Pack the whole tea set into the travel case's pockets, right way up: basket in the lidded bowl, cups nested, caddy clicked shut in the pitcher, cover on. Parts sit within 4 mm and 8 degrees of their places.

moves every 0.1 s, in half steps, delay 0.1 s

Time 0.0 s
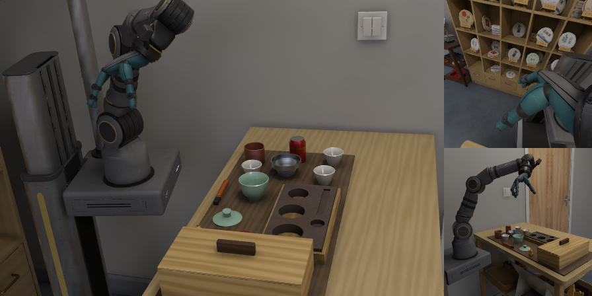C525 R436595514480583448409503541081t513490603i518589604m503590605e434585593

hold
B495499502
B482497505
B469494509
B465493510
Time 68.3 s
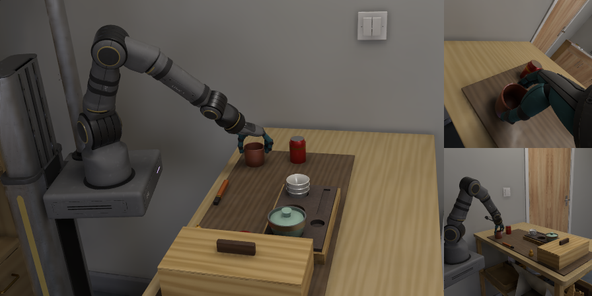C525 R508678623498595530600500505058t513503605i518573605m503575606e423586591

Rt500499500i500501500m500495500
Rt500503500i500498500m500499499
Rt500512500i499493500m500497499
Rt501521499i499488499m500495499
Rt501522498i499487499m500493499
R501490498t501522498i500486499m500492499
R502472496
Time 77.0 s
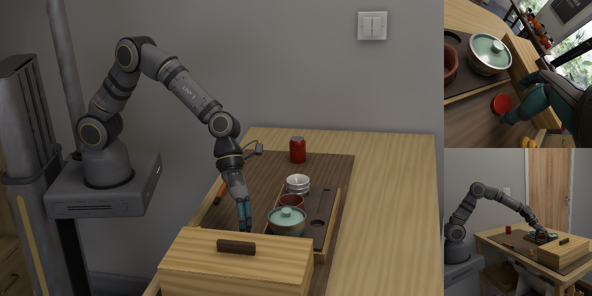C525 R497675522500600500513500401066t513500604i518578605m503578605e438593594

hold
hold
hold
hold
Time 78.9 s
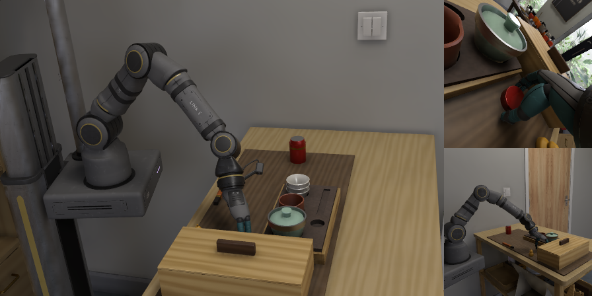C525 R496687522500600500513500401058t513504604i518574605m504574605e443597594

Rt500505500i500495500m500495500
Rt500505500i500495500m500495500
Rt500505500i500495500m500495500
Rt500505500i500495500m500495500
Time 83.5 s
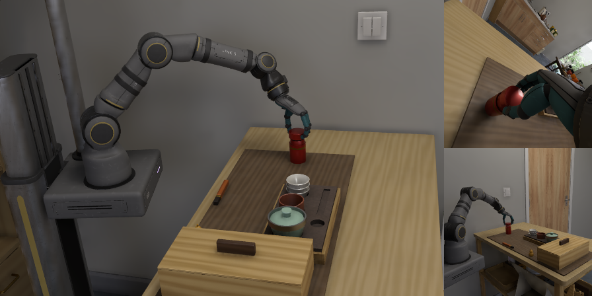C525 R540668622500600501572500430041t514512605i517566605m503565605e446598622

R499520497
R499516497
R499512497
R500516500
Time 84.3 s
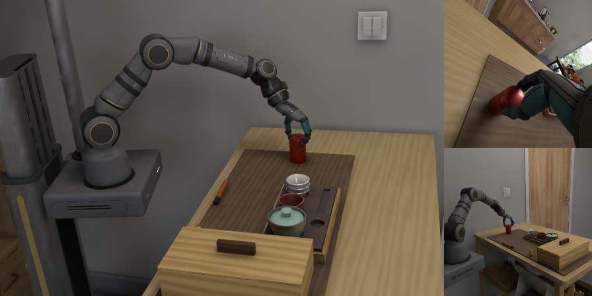C525 R540672622501600501572500430041t514512604i517566605m503565605e447599623

Rt501531492m501490498
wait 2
R499508497
R499502497
R499494497
R501486498
R501474498
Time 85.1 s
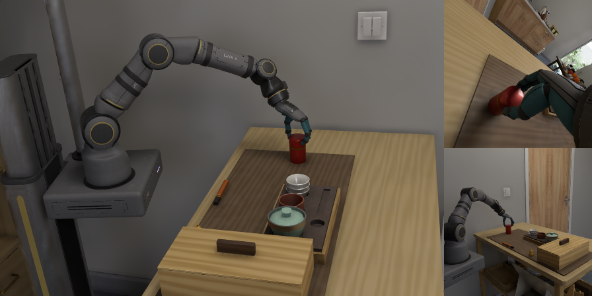C525 R540672622501600501572500430041t513512604i517566605m504565605e446599622

R500464500
R498462499
R498466499
R501474498
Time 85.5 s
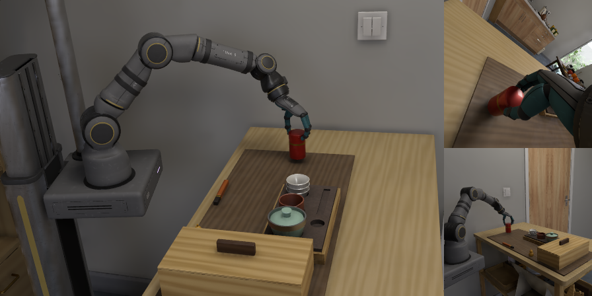C525 R540667622500600501572501430041t512512604i517566605m504566605e445598622

R501484498
R501492498
hold
hold
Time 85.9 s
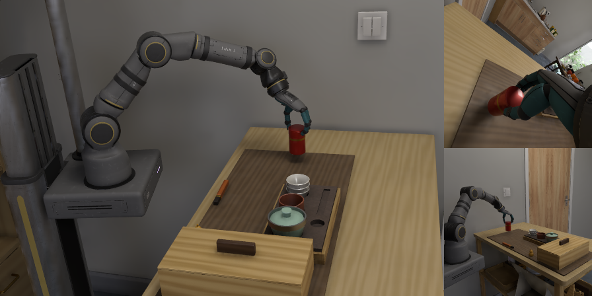C525 R540664622500600501572501430041t512512604i517566605m504566605e445597622

hold
hold
R500480496
R498462488500502500500
R494444463500504500500
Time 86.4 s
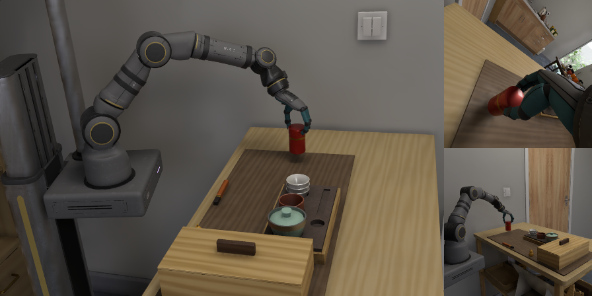C525 R540663622500600501572501430041t512512604i517566605m504566605e445597621

R489440433500508500500
R484446403500510500500
R480460381500512500500
R478472370500512500500
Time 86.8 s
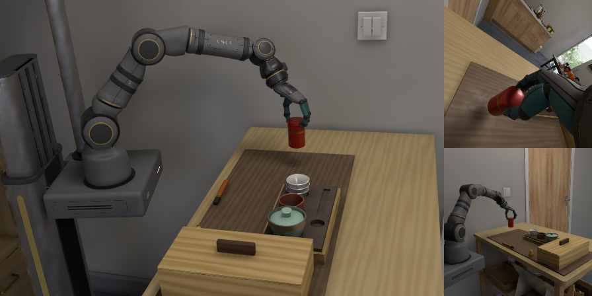C525 R538654612501600501569501428041t512512604i517566605m504566605e442594618

R476480365498514499500
R477484363498514499500
R477486363498516499500
R478486363500514500500
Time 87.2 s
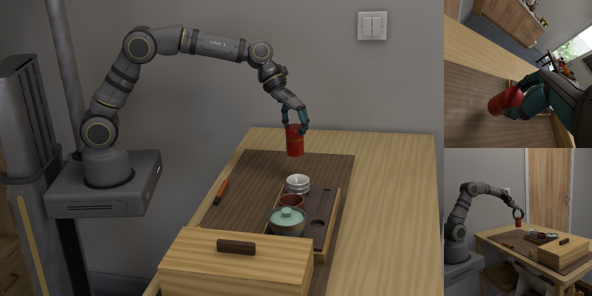C525 R535651590501600501563500423041t512512604i517566605m504566605e439591612

R478486363499514502500
R478484363500514500500
R477486363498514499500
R477486363498512499500
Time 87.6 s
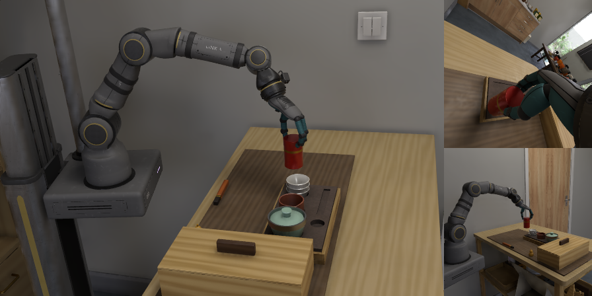C525 R532649568501600501557500418041t512512604i517566605m504566605e438591606

R478490365498512499500
R478502370
R480518381500508500500
R486530414t504531492e510516459
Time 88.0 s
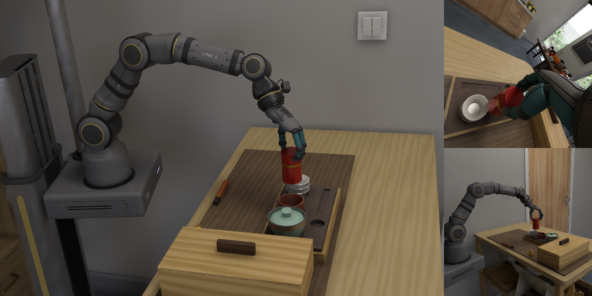C525 R528648547501600500552500415041t512512604i517566605m504566605e440593600

R491534449
R497528477
R497520490
hold
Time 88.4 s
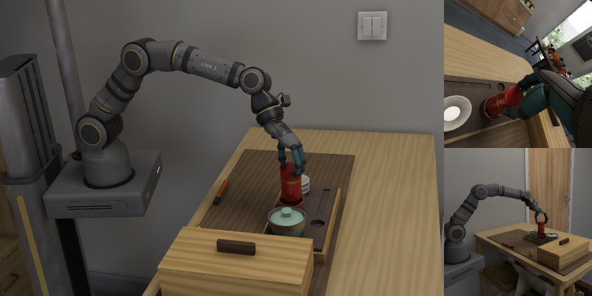C525 R527653538501600500550500414041t513512604i517566605m504566605e441595594

R501504498
hold
hold
hold
R500514500
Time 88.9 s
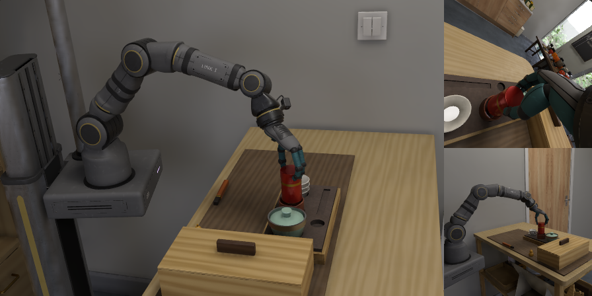C525 R527654538501600500550500414041t513512604i517566605m504566605e441595594

R500528500
R500540500
R498544499
R498548499
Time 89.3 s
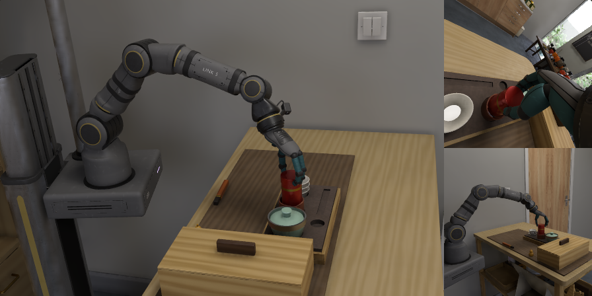C525 R527658538501600500550500414041t513512604i517566605m504566605e442595594

R500548500
R500542500
R502532501
R500522500
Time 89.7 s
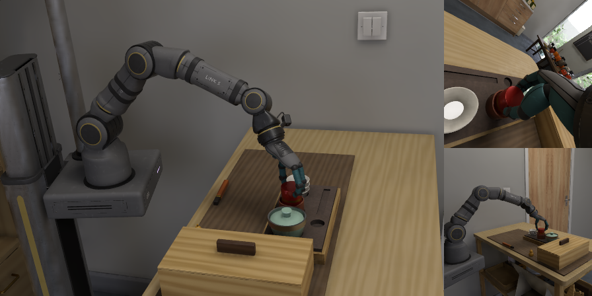C525 R527665538501600500550500414041t513512604i517566605m504566605e444597594

hold
hold
hold
Rt501524495i500484497m500492498
Rt500508499i500495499m500497499
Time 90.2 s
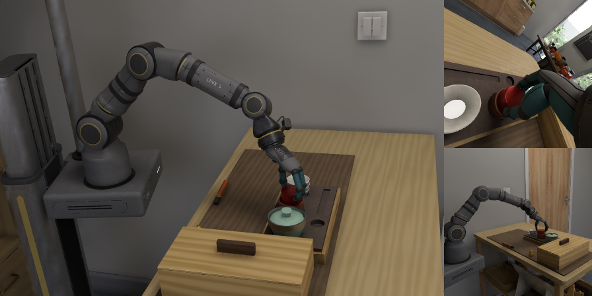C525 R527667538501600500550499414041t513512604i517566605m504565605e444597594

Rt500499500i500501500m500501500
Rt500499500i499501500
Rt500499500i499502500m500502500
Rt500498500i500502500m500503500
Rt500494500i500506500m500506500
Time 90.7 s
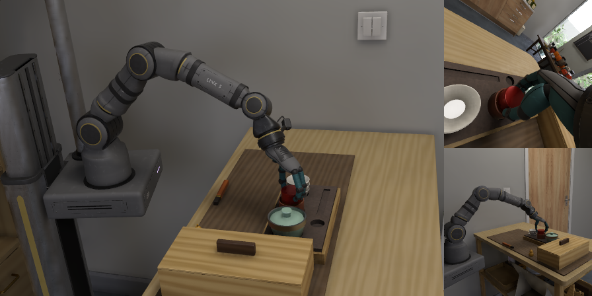C525 R527668538501600500550500414046t513509604i517568605m504567605e444597594

Rt500490500i500510500m500510500
Rt500487500i500515500m500514500
Ri500511500
Ri500505500
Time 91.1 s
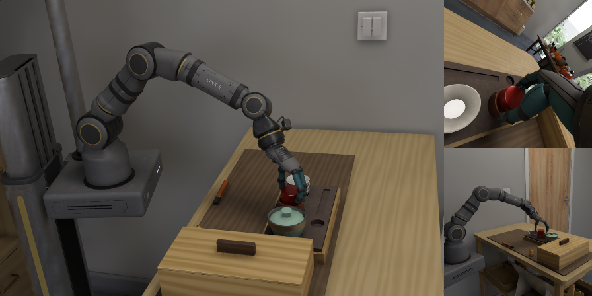C525 R527668538501600500550500414066t513500605i517579605m503577605e444597594

hold
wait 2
R500482500t500506500i500494500m500494500
R494464498500502500500t500512500i500489500m500489500
R476454495502512496500t500512500i500489500m500488500
